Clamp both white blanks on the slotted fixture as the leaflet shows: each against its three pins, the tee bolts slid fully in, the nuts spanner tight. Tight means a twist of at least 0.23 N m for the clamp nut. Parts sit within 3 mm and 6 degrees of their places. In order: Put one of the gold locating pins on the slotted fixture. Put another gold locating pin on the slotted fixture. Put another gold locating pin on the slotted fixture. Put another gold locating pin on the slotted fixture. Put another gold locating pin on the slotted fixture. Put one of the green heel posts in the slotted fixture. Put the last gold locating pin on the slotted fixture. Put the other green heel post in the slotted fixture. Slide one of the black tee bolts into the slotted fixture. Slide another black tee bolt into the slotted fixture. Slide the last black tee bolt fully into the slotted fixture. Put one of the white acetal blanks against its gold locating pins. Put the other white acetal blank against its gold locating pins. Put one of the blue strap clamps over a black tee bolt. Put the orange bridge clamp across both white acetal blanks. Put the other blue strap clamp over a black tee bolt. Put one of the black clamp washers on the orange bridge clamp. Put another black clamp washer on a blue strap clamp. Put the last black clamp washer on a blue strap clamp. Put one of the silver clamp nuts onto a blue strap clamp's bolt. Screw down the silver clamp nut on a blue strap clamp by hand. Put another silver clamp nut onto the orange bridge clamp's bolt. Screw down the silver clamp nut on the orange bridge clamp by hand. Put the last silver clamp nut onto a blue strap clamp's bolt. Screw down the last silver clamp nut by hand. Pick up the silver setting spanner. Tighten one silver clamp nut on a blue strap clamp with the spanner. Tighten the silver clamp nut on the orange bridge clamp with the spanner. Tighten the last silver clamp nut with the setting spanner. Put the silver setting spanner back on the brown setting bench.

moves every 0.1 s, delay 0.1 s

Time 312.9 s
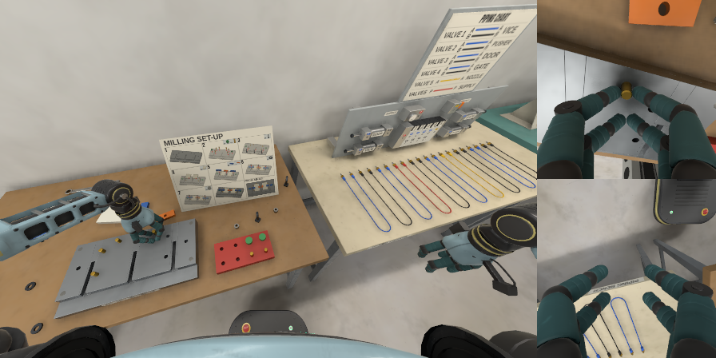C550 R613625286500600500400500500039t519472631i519528631m481528631r481472631e622564210 L400652315507599488586500551013t519515631i519485631m481491629r481509630e377564255 E500550

Li500496500m500492501r500509501
Lm500495501
L500495499
L500486499m500498500r500502500
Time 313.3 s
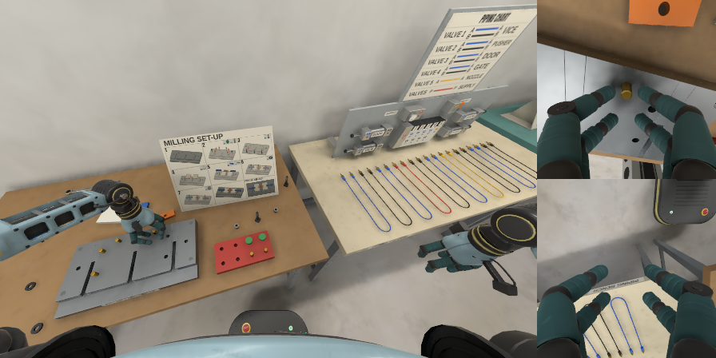C550 R613625286500600500400500500039t519472631i519528631m481528631r481472631e622564210 L400652315507599488586500551024t519520631i519480631m481482630r481518631e377564255 E500550

L506477498
L517471495m500499500
L535472491
L554479488
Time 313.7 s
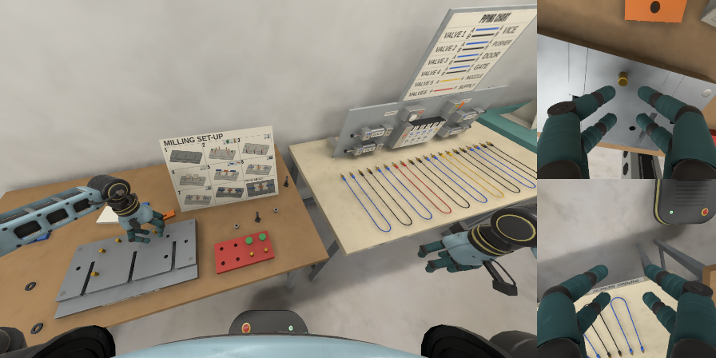C550 R613625286500600500400500500039t519472631i519528631m481528631r481472631e622564210 L402645315507599488586500551024t519520631i519480631m481480631r481520631e376562254 E500550

L570487484e504504512
L581494482499501499500e509510522
L587497481
L589498480
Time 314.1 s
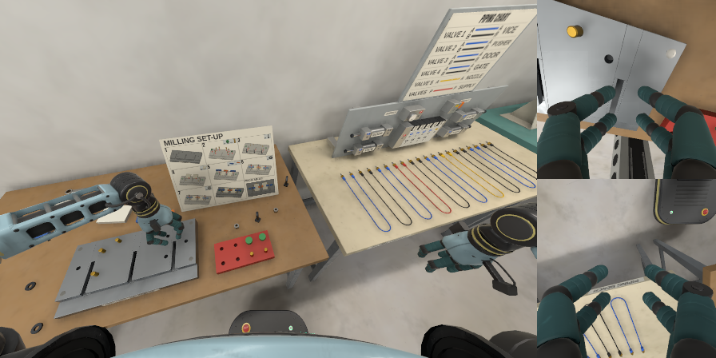C550 R613625286500600500400500500039t519472631i519528631m481528631r481472631e622564210 L420641311506599488586500550024t519520631i519480631m481480631r481520631e377563256 E500550

L589499479500500499500
L589499479
L589499479
L589499480
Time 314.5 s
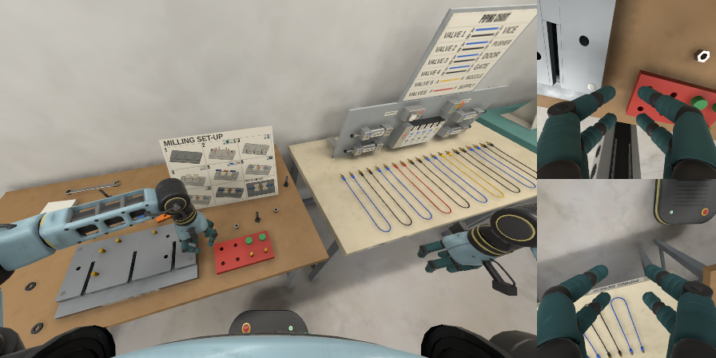C550 R613625286500600500400500500039t519472631i519528631m481528631r481472631e622564210 L451641304506599488587500550024t519520631i519480631m481480631r481520631e384570267 E500550

L585500481
L579502482
L566506484
L552512487
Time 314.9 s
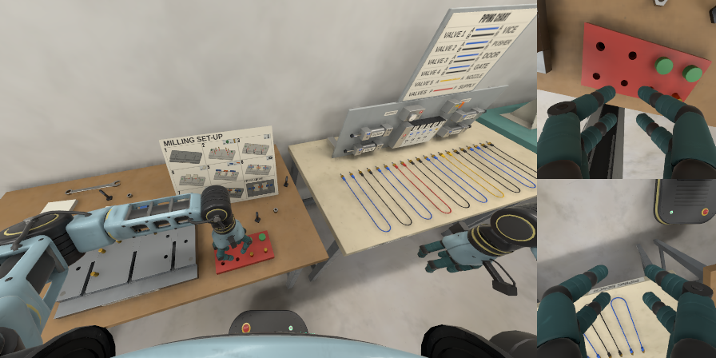C550 R613625286500600500400500500039t519472631i519528631m481528631r481472631e622564210 L474641299506599488587501550024t519520631i519480631m481480631r481520631e399580281 E500550

L535516490
L519516494
L507513497
hold
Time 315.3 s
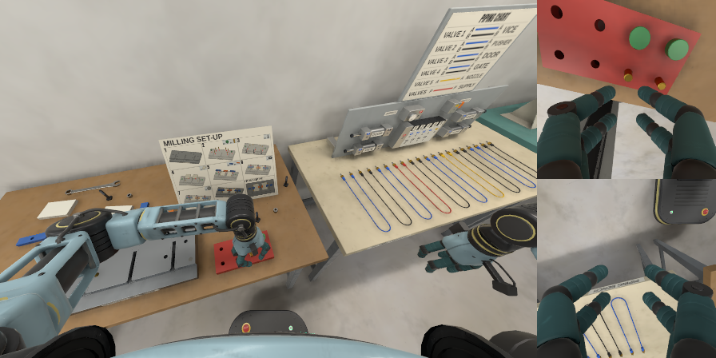C550 R613626286500600500400500500039t519472631i519528631m481528631r481472631e621564210 L488646296507599488587501550024t519520631i519480631m481480631r481520631e410586286 E500550

hold
hold
hold
hold
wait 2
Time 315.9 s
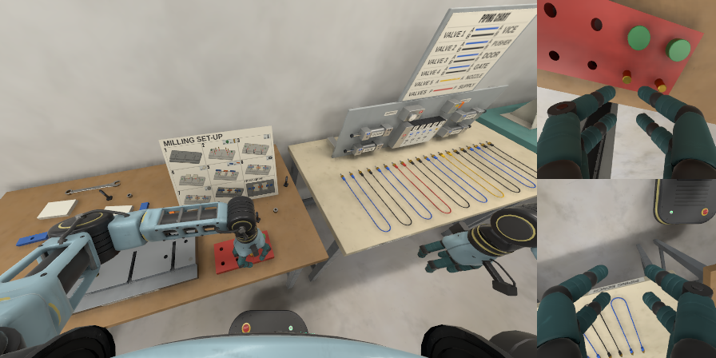C550 R613625286500600500400500500039t519472631i519528631m481528631r481472631e621564210 L489648296507599488587500550024t519520631i519480631m481480631r481520631e410587285 E500550

L498500499
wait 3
L499508500
L500516500
L500521500
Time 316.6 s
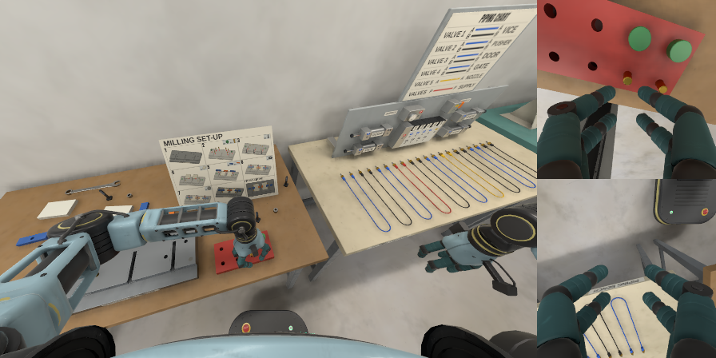C550 R613625286500600500400500500039t519472631i519528631m481528631r481472631e621564210 L488649296507599488587500550024t519520631i519480631m481480631r481520631e410587285 E500550

L499521500
L499515499
hold
hold
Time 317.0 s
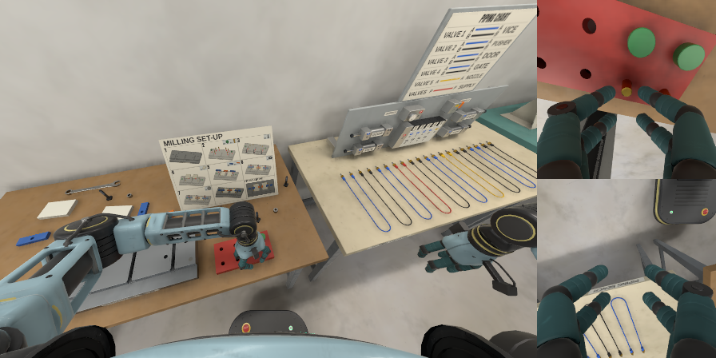C550 R613625286500600500400500500039t519472631i519528631m481528631r481472631e621564210 L489655296507599488587500550024t519520631i519480631m481480631r481520631e411589284 E500550

L499501499
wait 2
Lt500491500i500504500m500504500r500491500
hold
Lt500496500i500504500m500504500r500496500
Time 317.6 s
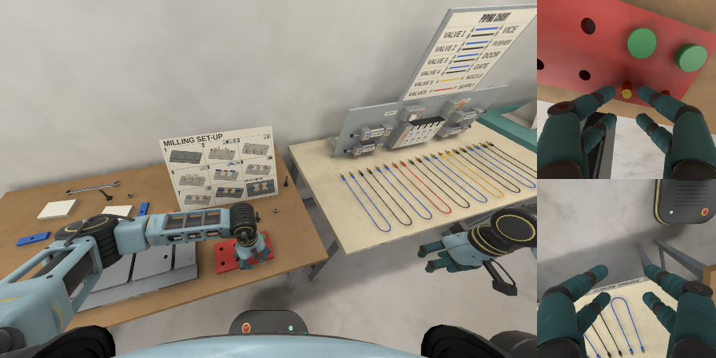C550 R613625286500600500400500500039t519472631i519528631m481528631r481472631e621564210 L488655296507599488587500550023t519520631i519480631m481480631r481520631e411589284 E500550

Lt500497500i500504500m500504500r500496500
Li500504500m500504500
Li500504500m500504500
Li500501500m500501500
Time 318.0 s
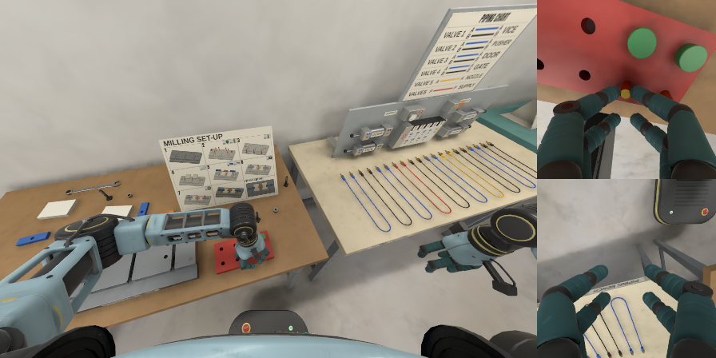C550 R613625286500600500400500500039t519472631i519528631m481528631r481472631e621564210 L488655296507599488587500550010t519512631i519485631m481486631r481512631e411589284 E500550

Lt500496498i500506498m500505498r500495498
Lt500493497i500510496m500509496r500490496
Lt500492497i500512495m500510496r500489495
L499497499t500492497i500513495m500508497r500491496
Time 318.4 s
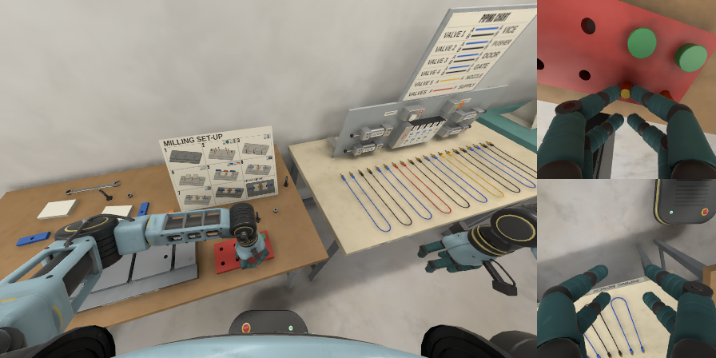C550 R613625286500600500400500500039t519472631i519528631m481528631r481472631e621564210 L488655296507599488587500550008t519511631i519486631m481489630r481509630e411589284 E500550

L499493499t500492497
L499486499
L499480499
L493474501
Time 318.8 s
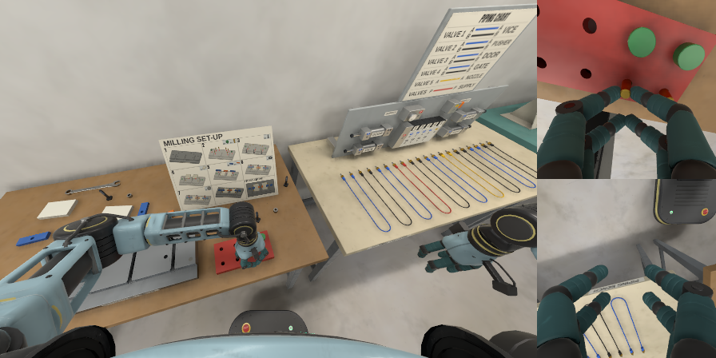C550 R613625286500600500400500500039t519472631i519528631m481528631r481472631e621564210 L488654296507599488587500550007t519510630i519487631m481493629r481505629e411589284 E500550

L483471503
L467473506
L451479509
L438487511
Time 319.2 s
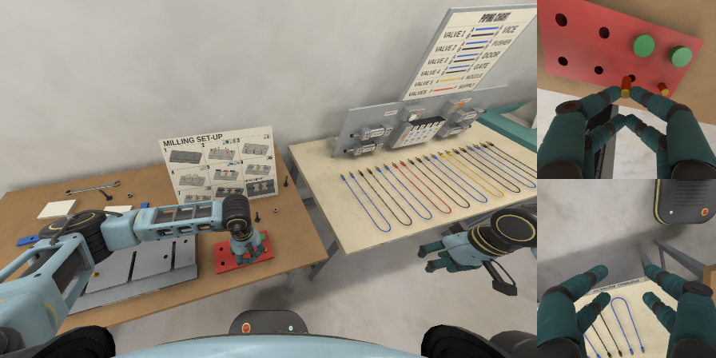C550 R613626286500600500400500500039t519472631i519528631m481528631r481472631e621564210 L484645297507599488587500550007t519510630i519487631m481493629r481505629e406585284 E500550

L430493512
L426497513
L425499514
L425500514
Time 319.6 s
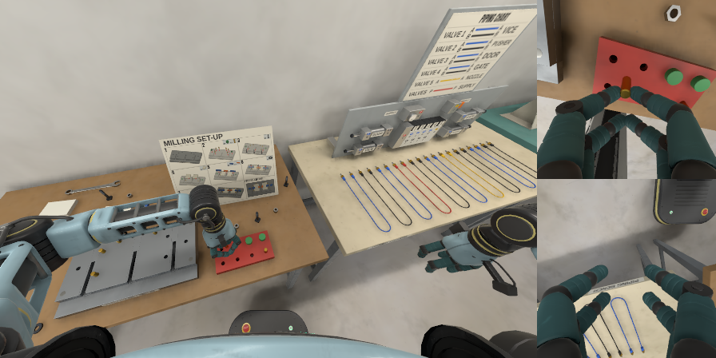C550 R613625286500600500400500500039t519472631i519528631m481528631r481472631e622564210 L465642301508599488587499550007t519510630i519487631m481493629r481505629e392578275 E500550

L425500514
L426500513
L426499513
L429499513
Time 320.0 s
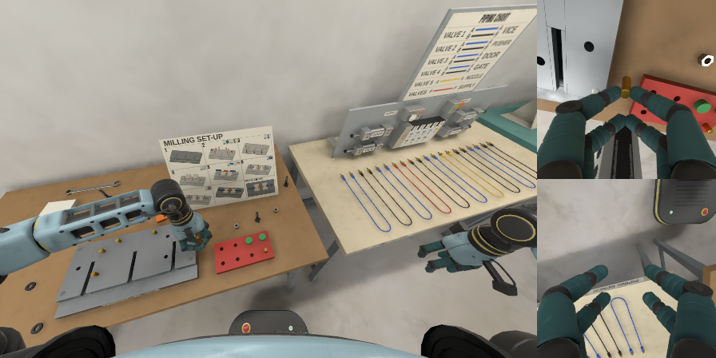C550 R613625286500600500400500500039t519472631i519528631m481528631r481472631e622564210 L442642306508599488587499550007t519510630i519487631m481493629r481505629e382569264 E500550

L433499512
L441500510
L450501509
L463505506
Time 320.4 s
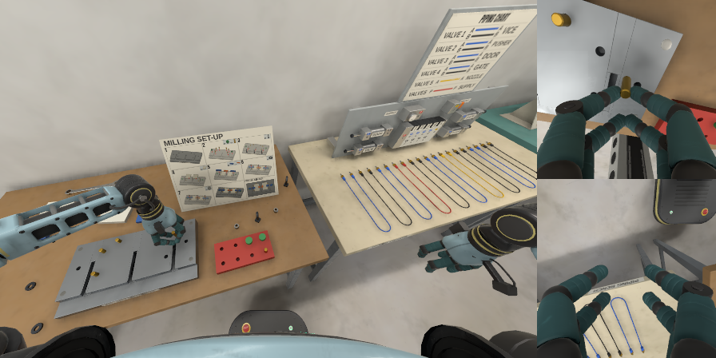C550 R613625286500600500400500500039t519472631i519528631m481528631r481472631e622564210 L421642310508599488587499550007t519510630i519487631m481493629r481505629e377564256 E500550

L478510503
L489511501
L497508500
L499504499
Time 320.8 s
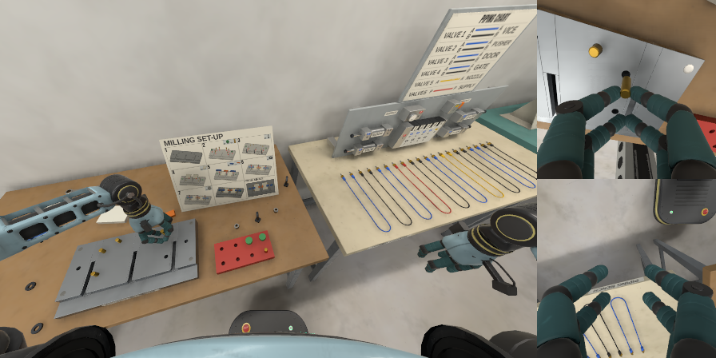C550 R613625286500600500400500500039t519472631i519528631m481528631r481472631e622564210 L412644312508599488587499550007t519510630i519487631m481493629r481505629e377563254 E500550

hold
hold
hold
hold
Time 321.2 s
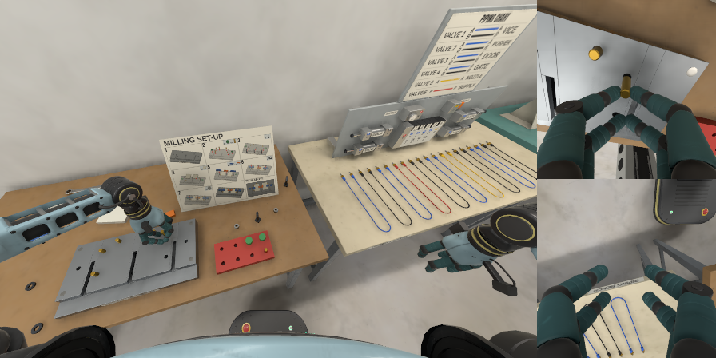C550 R613625286500600500400500500039t519472631i519528631m481528631r481472631e622564210 L412646312507599488587500550007t519510630i519487631m481493629r481505629e377563254 E500550

hold
hold
L501499499
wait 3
L500502500
L500504500
hold
hold
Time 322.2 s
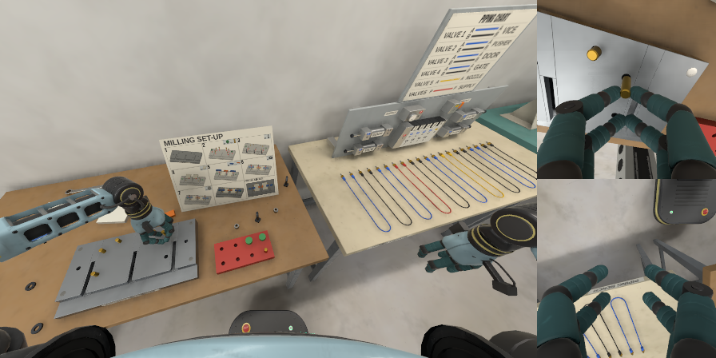C550 R613625286500600500400500500039t519472631i519528631m481528631r481472631e622564210 L412647312507599488587500550007t519510630i519487631m481493629r481505629e377563255 E500550

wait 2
L500501499
L500502499
L500504499
L500506499
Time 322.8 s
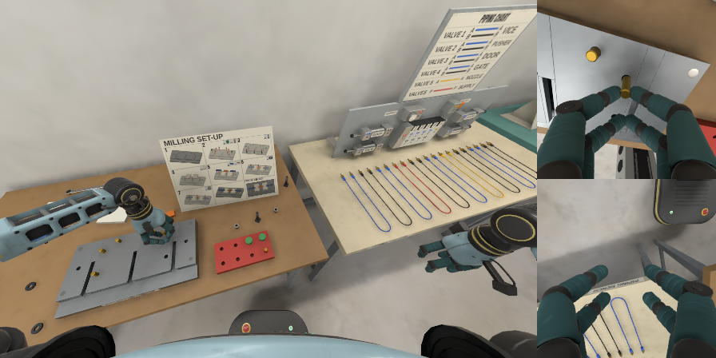C550 R613625286500600500400500500039t519472631i519528631m481528631r481472631e622564210 L412647312507599488587500550007t519510630i519487631m481493629r481505629e377564255 E500550

L500509499
L500511499
L500510499
L500508499e501500504
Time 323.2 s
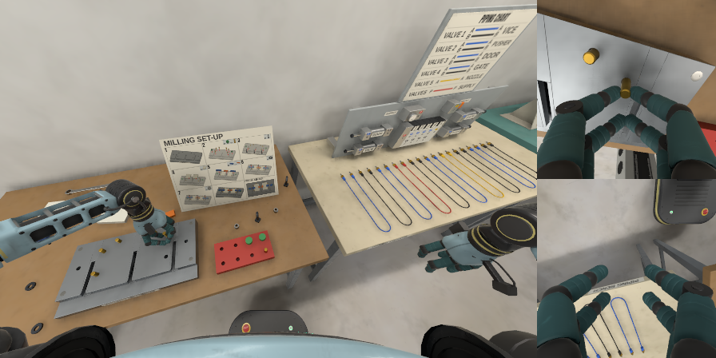C550 R613625286500600500400500500039t519472631i519528631m481528631r481472631e622564210 L412650312507599488587500550007t519510630i519487631m481493629r481505629e377565256 E500550

hold
hold
L500500499
hold
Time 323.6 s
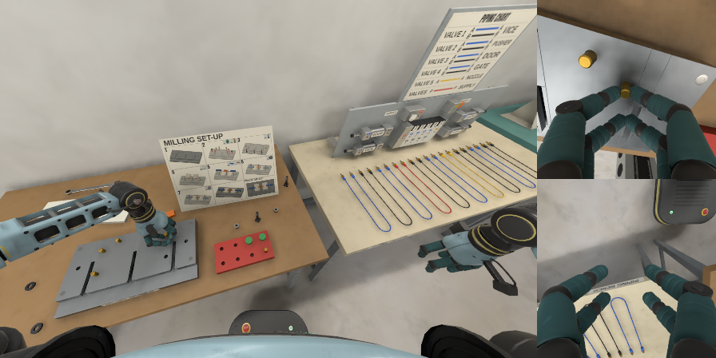C550 R613625286500600500400500500039t519472631i519528631m481528631r481472631e622564210 L412652312507599488587500550007t519510630i519487631m481493629r481505629e377565256 E500550

hold
Lt500495498i500510496m500505498r500495498
Lt500498499i500503498m500502499r500498499
Lt500501500i500499500m500499500r500501500
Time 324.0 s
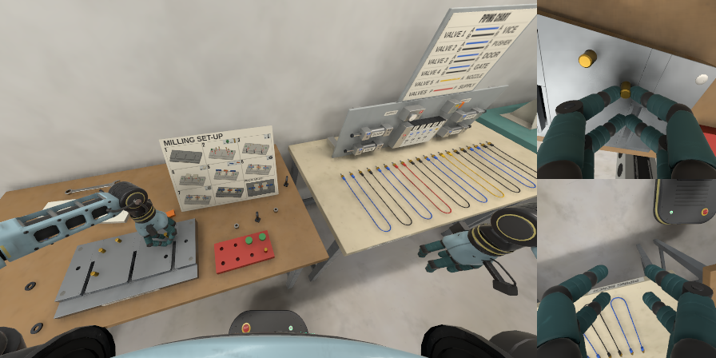C550 R613625286500600500400500500039t519472631i519528631m481528631r481472631e622564210 L412652312507599488587500550007t519510630i519487631m481493629r481505629e377565257 E500550

Lt500503500i500497500m500497500r500503500
Lt500505500i500495500m500495500r500505500
Lt500507500i500493500m500493501r500510501
Li500497500m500492501r500510501
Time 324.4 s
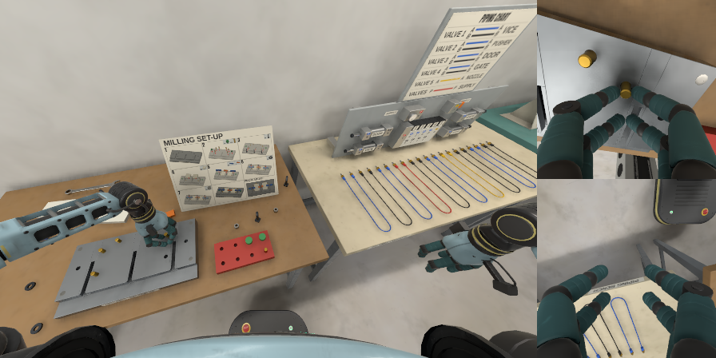C550 R613625286500600500400500500039t519472631i519528631m481528631r481472631e622564210 L412652312507599488587500550013t519514631i519484631m481490629r481508629e377565256 E500550

Lm500494502r500508502
L500498499
L500491499m500498501
L502482499500499500500r500502500
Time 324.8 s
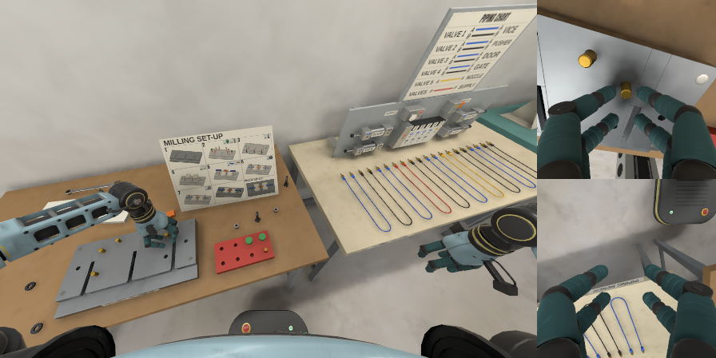C550 R613625286500600500400500500039t519472631i519528631m481528631r481472631e622564210 L412652312507599488587500550022t519519631i519481631m481483631r481517631e377565256 E500550

L511474499501493499500m500499500r500501500
L524471499501485499500
L544476499501475497500
L561483500501468496500
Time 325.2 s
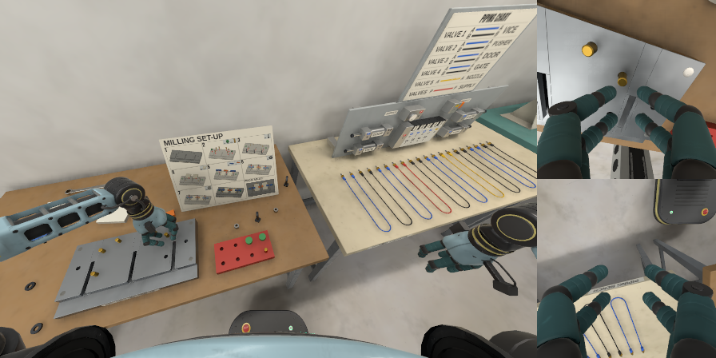C550 R613625286500600500400500500039t519472631i519528631m481528631r481472631e622564210 L415645312508599489584499555022t519519631i519481631m481481631r481519631e377562255 E500550

L576491500501463495500
L585495500500460494500
L589498500499458493500
L590499499499457491500
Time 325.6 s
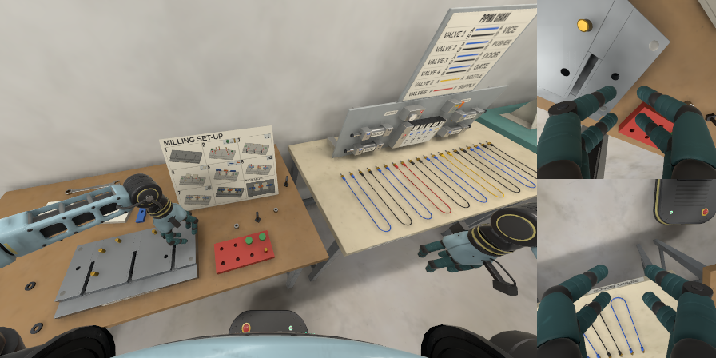C550 R613625286500600500400500500039t519472631i519528631m481528631r481472631e622564210 L432641313514599494563496578022t519519631i519481631m481481631r481519631e379566260 E500550

L590499499498457491500
L588500499497458490500e533529534
L582502499496461490500
L574506499496465490500
